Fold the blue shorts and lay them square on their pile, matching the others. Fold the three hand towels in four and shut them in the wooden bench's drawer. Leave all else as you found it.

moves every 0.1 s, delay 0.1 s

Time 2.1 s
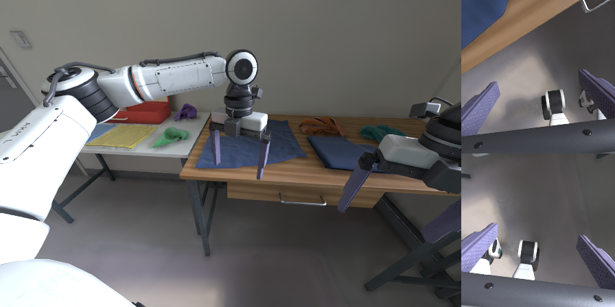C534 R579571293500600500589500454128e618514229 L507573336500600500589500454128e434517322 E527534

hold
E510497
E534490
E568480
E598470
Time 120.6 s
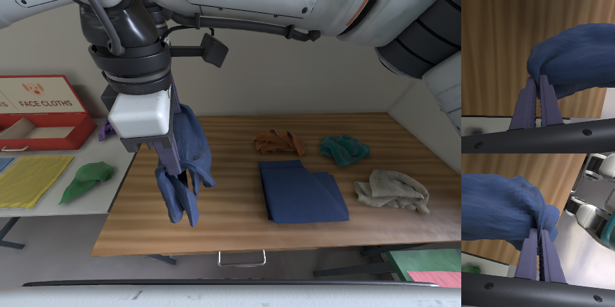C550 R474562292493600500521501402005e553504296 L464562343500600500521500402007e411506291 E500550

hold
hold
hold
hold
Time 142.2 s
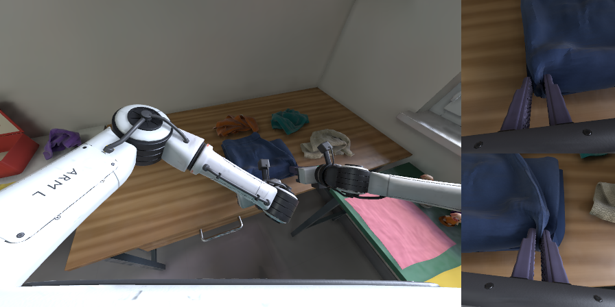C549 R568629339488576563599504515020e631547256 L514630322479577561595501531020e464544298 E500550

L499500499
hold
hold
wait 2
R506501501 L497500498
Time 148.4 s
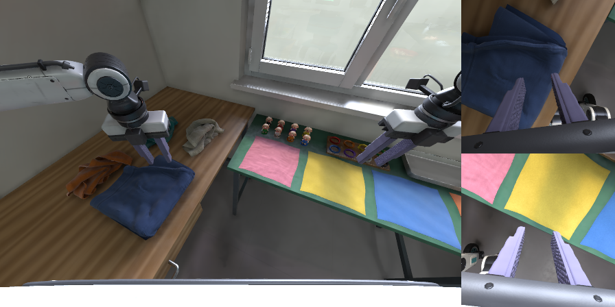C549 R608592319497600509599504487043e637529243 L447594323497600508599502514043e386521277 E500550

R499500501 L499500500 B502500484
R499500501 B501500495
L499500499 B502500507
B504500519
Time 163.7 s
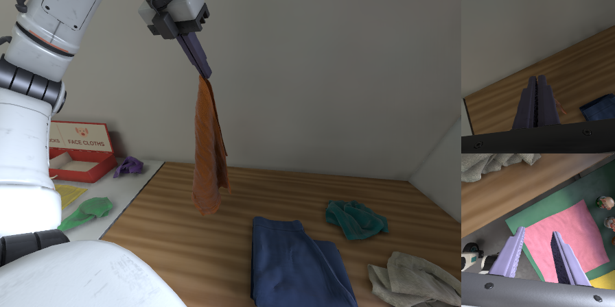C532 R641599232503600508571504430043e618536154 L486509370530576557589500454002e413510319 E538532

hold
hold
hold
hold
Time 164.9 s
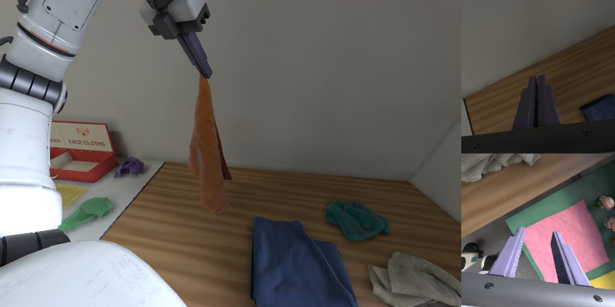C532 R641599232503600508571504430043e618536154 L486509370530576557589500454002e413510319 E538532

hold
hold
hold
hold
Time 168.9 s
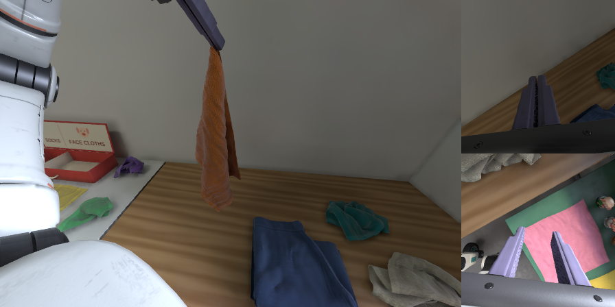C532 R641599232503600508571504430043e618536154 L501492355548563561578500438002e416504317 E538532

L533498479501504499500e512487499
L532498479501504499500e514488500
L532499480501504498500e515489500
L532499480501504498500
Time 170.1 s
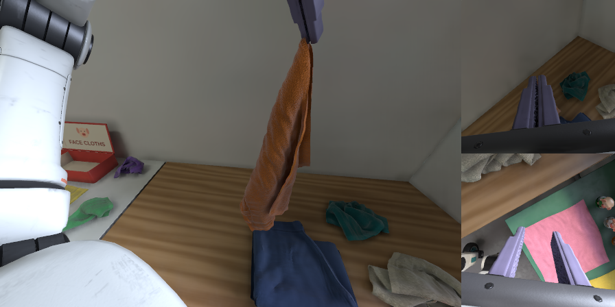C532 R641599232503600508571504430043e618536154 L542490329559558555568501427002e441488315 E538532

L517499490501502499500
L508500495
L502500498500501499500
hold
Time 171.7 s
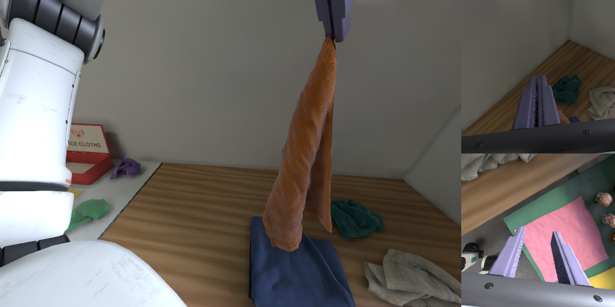C532 R641599232503600508571504430043e618536154 L546490327561557555567500425002e444487315 E538532

B500500494
B500500493
B500500493
B500500493
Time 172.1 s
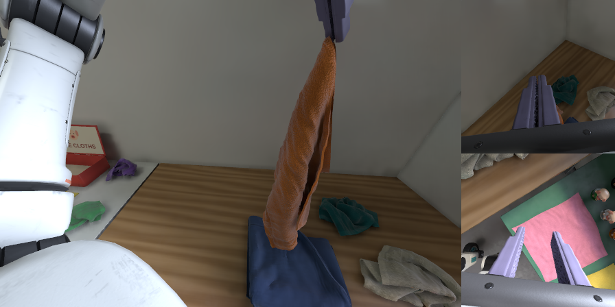C532 R641599232503600508571504430043e618536154 L546490327561557555567500425002e444487315 E538532

B500500492
B500500491
hold
hold
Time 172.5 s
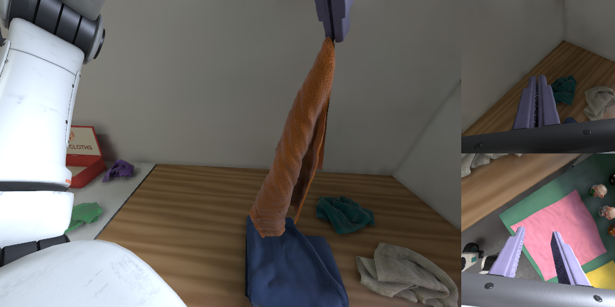C532 R641599232503600508571504430043e618536155 L546490327561557555567500425002e444487316 E538532

hold
hold
hold
hold
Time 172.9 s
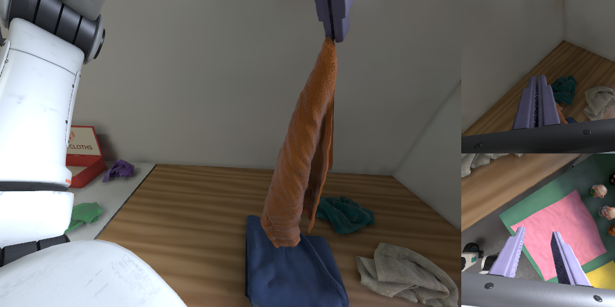C532 R641599232503600508571504430043e619536155 L546490327561557555567500425002e444487316 E538532

hold
hold
hold
hold
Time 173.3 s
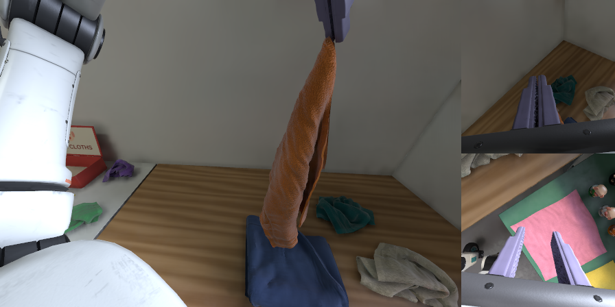C532 R641599232503600508571504430043e619536155 L546490327561557555567500425002e444487316 E538532

hold
hold
hold
hold
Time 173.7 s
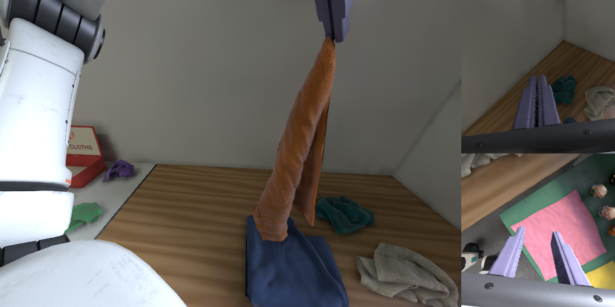C532 R641599232503600508571504430043e619536155 L546490327561557555567500425002e444487316 E538532

hold
hold
hold
hold
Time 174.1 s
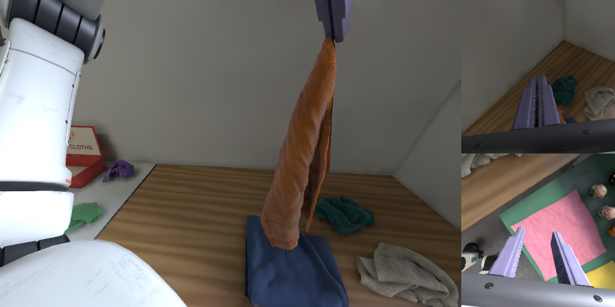C532 R641599232503600508571504430043e619536155 L546490327561557555567500425002e444487316 E538532

hold
R501501502 L501501503 B500500502
R501501504 L500501503 B500500504
R500501505 L499501503 B500500504
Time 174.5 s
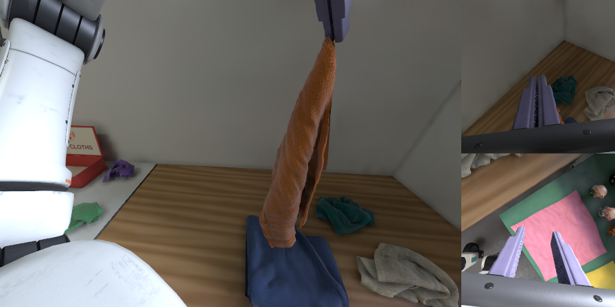C532 R641599233503600508571504430043e618536155 L546490327561557555567500425002e444487316 E538532

R499500503500499500500 L497501502500500500500 B500500504
B500500504
L499500502 B500500499
R500500499 L501500501
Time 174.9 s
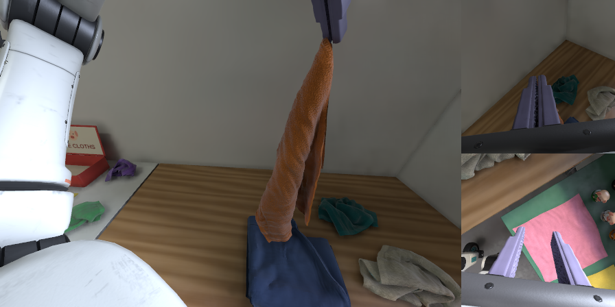C532 R641599233503600508572504430043e619536155 L546490327561557555567500426002e444488316 E538532

R501501499500501500500 L502500500 B500500501
R501501501
R500500502 L500500502
R499499501
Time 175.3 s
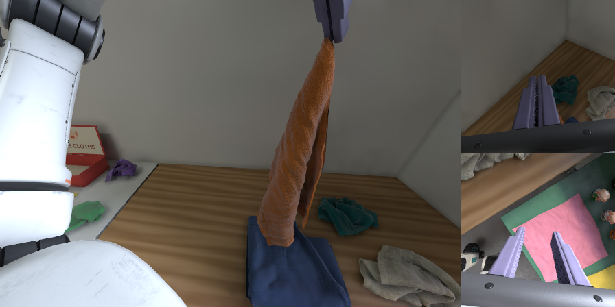C532 R641599233503600509571504430043e618536155 L546490327561557555567500426002e444487316 E538532

hold
hold
L500500501
hold
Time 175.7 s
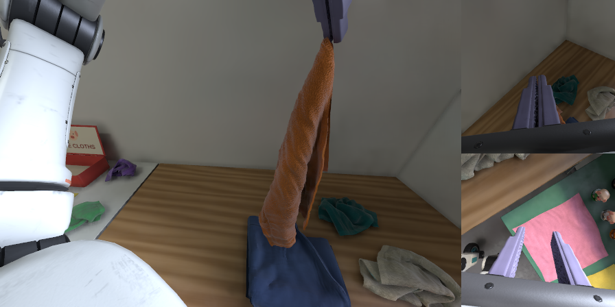C532 R641599233503600509571504430043e618536155 L546490327561557555567500426002e444487316 E538532

hold
hold
hold
hold
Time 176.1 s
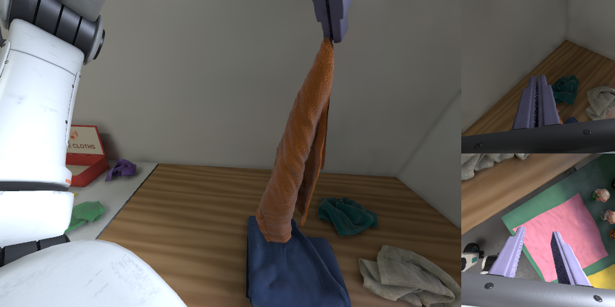C532 R641599233503600509571504430043e618536155 L546490327561557555567500426002e444487316 E538532

hold
hold
hold
hold
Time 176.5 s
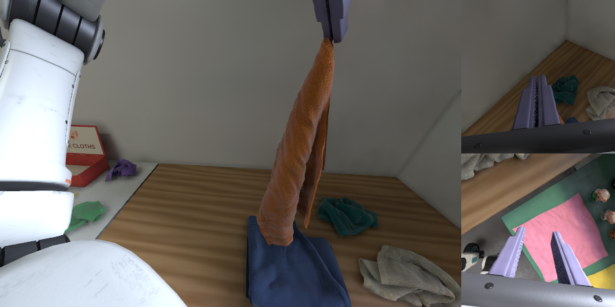C532 R641599233503600509571504430043e618536155 L546490327561557555567500426002e444487316 E538532

hold
hold
hold
E488499
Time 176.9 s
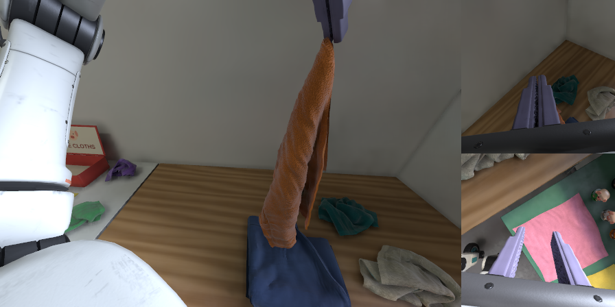C532 R641599233503600509571504430043e618536155 L546490327561557555567500426002e444487316 E538532

E462499
E429500
E403500
E395500
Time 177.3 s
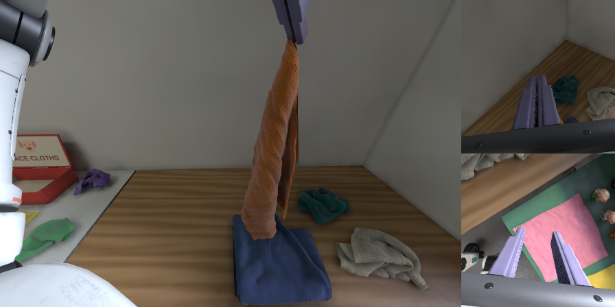C532 R635599266501600509586504449043e632536185 L520490335546557568583500444002e424487299 E524532

E408500
E440500
hold
hold
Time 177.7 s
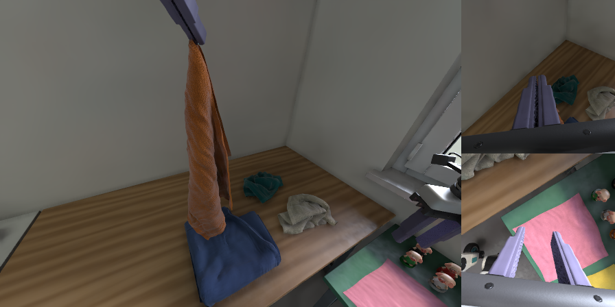C532 R615599305498600509598504478043e638536227 L485490335522557579596500472002e405487271 E506532

hold
hold
hold
hold
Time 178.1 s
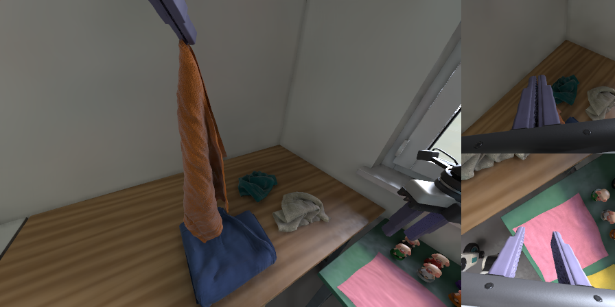C532 R614599306498600509598504480043e638536229 L484490335521557579596500474002e404487270 E505532

hold
hold
hold
hold
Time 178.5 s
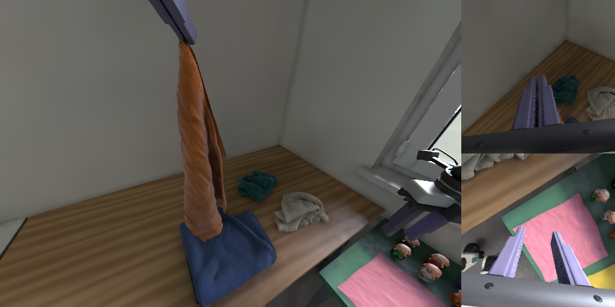C532 R614599306498600509598504480043e638536229 L484490335521557579596500474002e404487270 E505532

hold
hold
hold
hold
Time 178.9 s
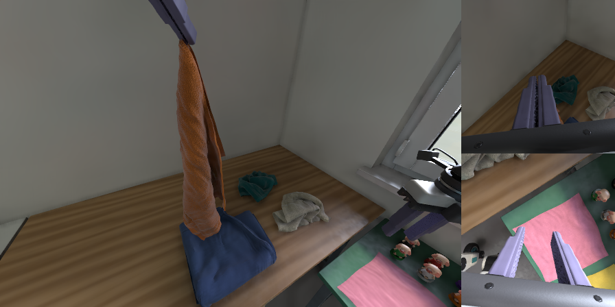C532 R614599306498600509598504480043e638536229 L484490335521557579596500474002e404487270 E505532

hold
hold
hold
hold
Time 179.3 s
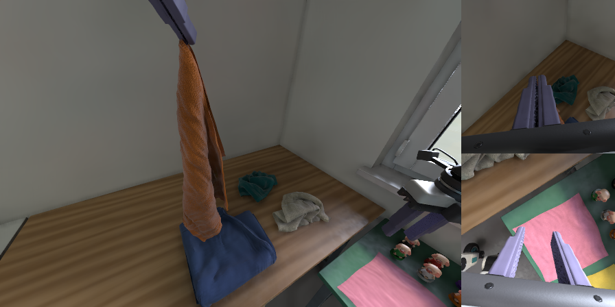C532 R614599306498600509598504480043e638536229 L484490335521557579596500474002e404487270 E505532

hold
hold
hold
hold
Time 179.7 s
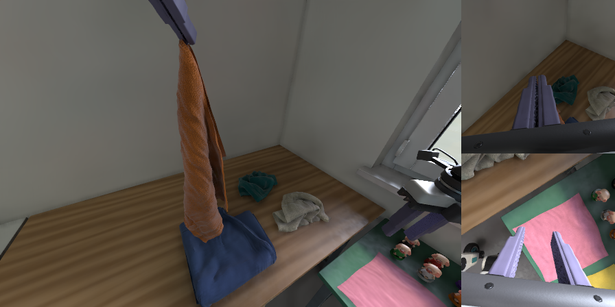C532 R614599306498600509598504480043e638536229 L484490335521557579596500474002e404487270 E505532

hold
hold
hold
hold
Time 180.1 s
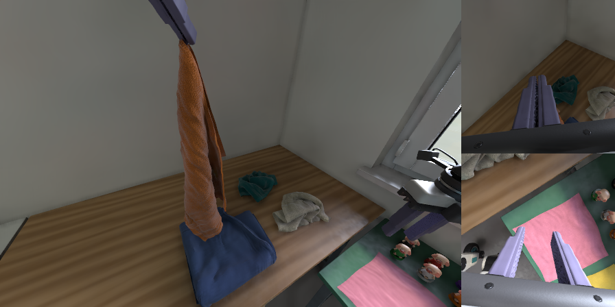C532 R614599306498600509598504480043e638536229 L484490335521557579596500474002e404487270 E505532

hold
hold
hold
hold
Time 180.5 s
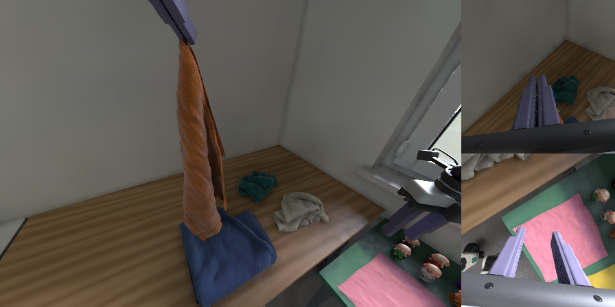C532 R614599306498600509598504480043e638536229 L484490335521557579596500474002e404487270 E505532

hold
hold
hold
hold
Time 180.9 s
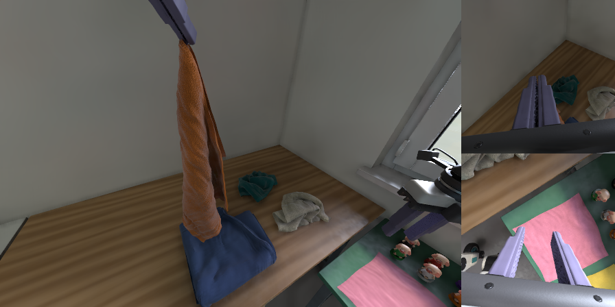C532 R614599306498600509598504480043e638536229 L484490335521557579596500474002e404487270 E505532

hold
B498500500
B488500500
B473500500
B458500500
